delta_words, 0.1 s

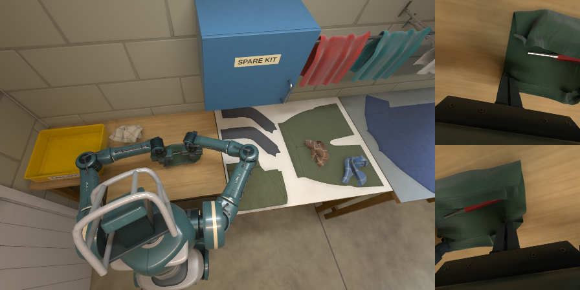R -118 1044 501, -1 100 1, 100 1 10, 3. L -278 1047 466, -1 100 0, 100 1 10, 2. Base. Camera 1080, 2 87 49, 100 -2 0

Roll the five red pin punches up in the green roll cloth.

R right 6 up 10 near 3 tipaway 0 close 2 L left 1 up 7 near 1 tipaway 0 close 2
